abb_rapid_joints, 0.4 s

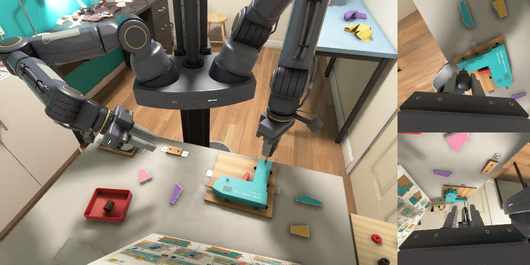R joints 68 72 79 111 -48 56 -63, 412 -133 163, 0 78 -62, -100 0 0, 30. L joints -5 35 -7 114 -30 33 -116, 418 206 111, 2 0 -100, 63 -77 1, 31. Torso joints 557. Base. Camera 850 -16 616, -72 2 -70, 6 100 -2
T_ROB_R: MoveAbsJ [68.0,72.4,78.6,111.4,-48.2,55.7,-63.0], vmax, fine, tool0;
T_ROB_R: g_MoveTo 29.6;
T_ROB_L: MoveAbsJ [-5.2,35.2,-7.1,114.4,-29.7,33.0,-116.1], vmax, fine, tool0;
T_ROB_L: g_MoveTo 30.9;
Set_torso [557.1];
Set_base [0.0,0.0,0.0];

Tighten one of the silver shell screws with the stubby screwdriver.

T_ROB_R: MoveAbsJ [68.1,72.4,78.6,111.4,-48.1,55.7,-63.0], vmax, fine, tool0;
T_ROB_L: MoveAbsJ [5.6,35.0,5.7,114.0,-38.6,36.7,-156.5], vmax, fine, tool0;
T_ROB_L: g_MoveTo 0.0;
